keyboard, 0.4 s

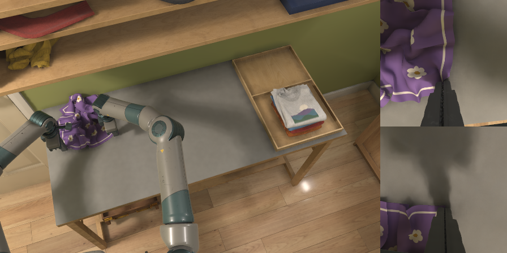R -360 1378 740, -2 100 4, 29 4 -96, 0. L -589 1378 664, -1 100 4, 29 5 -96, 2. Base. Camera 2191, -1 87 49, 100 1 0

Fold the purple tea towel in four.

R> a1 r10 w1 k1 q1 z33 L> z2
